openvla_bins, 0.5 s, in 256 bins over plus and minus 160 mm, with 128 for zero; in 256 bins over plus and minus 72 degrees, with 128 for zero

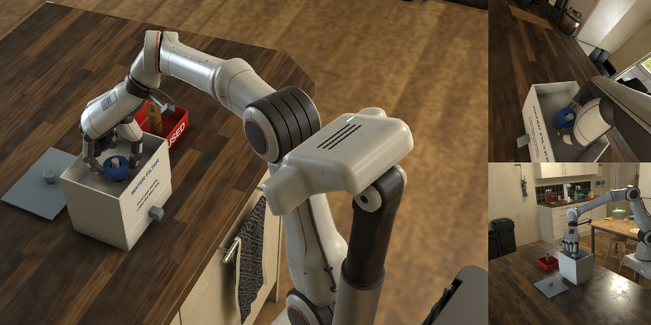R -284 5 1565, 2 71 70, -96 21 -19, 31, tips 23 30 176, 21 100 178, 9 64 89, -15 61 79, -31 60 72. Base. Camera 1279, 0 -70 -71

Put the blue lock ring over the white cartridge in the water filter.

128 128 128 128 171 172 30 128 128 128 128 128 128 128 128 128 128 128 128 128 128 128 128 128 128
